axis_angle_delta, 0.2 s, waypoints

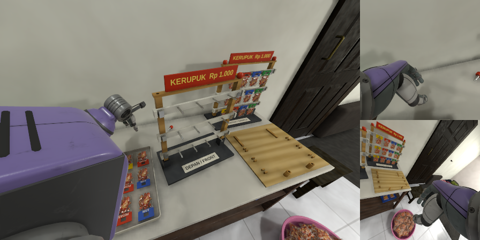R 421 -361 1177, 6 1 -100, 99 12 6, 30, tips 15 24 124, 21 69 125, 3 69 125, -12 70 121. L 358 554 862, 17 -4 -99, -21 -98 0, 33, tips 15 -23 124, 24 -71 125, 6 -71 125, -10 -40 66. Base. Head 42 38. Camera 164 58 1278, 59 53 -62, 67 -74 0

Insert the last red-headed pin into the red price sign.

right position: 0.1 0.0 -0.1; rotation: -0.55 0.83 -0.04 0.4; gripper: 3.1; thumb: 0.0 -0.1 0.0; index: 0.0 0.2 0.0; middle: 0.0 0.0 0.0; ring: -0.1 0.0 0.1
left position: 6.3 -1.0 -2.0; rotation: 0.31 -0.29 -0.91 0.4; gripper: 3.4; thumb: 0.0 0.1 0.0; index: 0.0 0.1 0.0; middle: 0.0 0.0 0.0; ring: 0.0 0.0 -0.1
base: 0.0 0.0 0.0
